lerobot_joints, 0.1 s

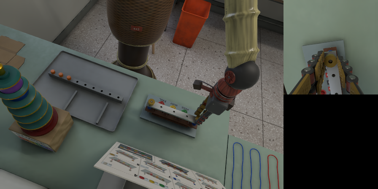R joints -24 47 26 61 0 46 -45, 689 292 113, -1 0 -100, 93 -36 -1, 26. Torso joints 340. Base. Camera 1016 -1 743, -53 8 -84, -6 99 13
{"j1.pos": -23.7, "j2.pos": 46.5, "j3.pos": 26.3, "j4.pos": 60.9, "j5.pos": 0.4, "j6.pos": 46.2, "j7.pos": -45.3, "grip.pos": 20, "t1.pos": 339.8, "forward.pos": 0.0, "left.pos": 0.0, "turn_left.pos": 0.0}

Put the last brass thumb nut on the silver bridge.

{"j1.pos": -23.8, "j2.pos": 46.3, "j3.pos": 26.5, "j4.pos": 61.1, "j5.pos": -0.2, "j6.pos": 46.0, "j7.pos": -15.7, "grip.pos": 11, "t1.pos": 339.8, "forward.pos": 0.0, "left.pos": 0.0, "turn_left.pos": 0.0}
